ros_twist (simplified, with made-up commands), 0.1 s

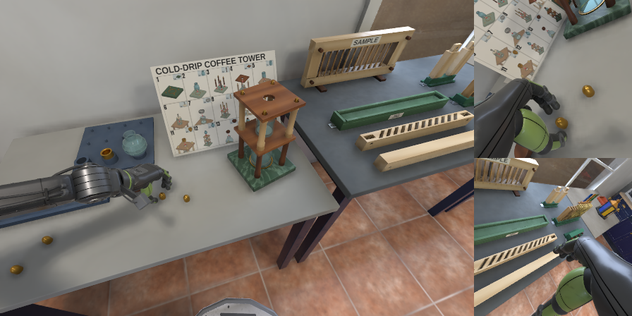R 521 -522 1091, -1 0 -100, 76 -64 0, 96, tips 15 -12 123, 21 106 124, 4 106 125, -13 107 122, -28 104 102. L 443 237 751, 6 -3 -100, -91 41 -7, 35, tips 15 -21 124, 24 -71 125, 6 -71 125, -10 -40 66, -22 -39 60. Base. Camera 100 1 1303, 66 2 -75, 2 -100 0

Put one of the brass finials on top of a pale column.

right_twist: {linear: {x: 0.000, y: 0.000, z: 0.000}, angular: {x: 0.00, y: 0.00, z: 0.00}}
right_gripper: {position: 0.096}
right_thumb: {thumb_x: 0.000, thumb_y: 0.000, thumb_z: 0.000}
right_index: {index_x: 0.000, index_y: 0.000, index_z: 0.000}
right_middle: {middle_x: 0.000, middle_y: 0.000, middle_z: 0.000}
right_ring: {ring_x: 0.000, ring_y: 0.000, ring_z: 0.000}
right_little: {little_x: 0.000, little_y: 0.000, little_z: 0.000}
left_twist: {linear: {x: -0.004, y: 0.006, z: -0.052}, angular: {x: 0.00, y: 0.00, z: 0.00}}
left_gripper: {position: 0.024}
left_thumb: {thumb_x: 0.011, thumb_y: -0.129, thumb_z: -0.020}
left_index: {index_x: -0.010, index_y: 0.081, index_z: -0.010}
left_middle: {middle_x: 0.000, middle_y: 0.071, middle_z: -0.010}
left_ring: {ring_x: 0.000, ring_y: 0.001, ring_z: -0.013}
left_little: {little_x: 0.008, little_y: -0.011, little_z: -0.020}
cmd_vel: {linear: {x: 0.000, y: 0.000}, angular: {z: 0.00}}
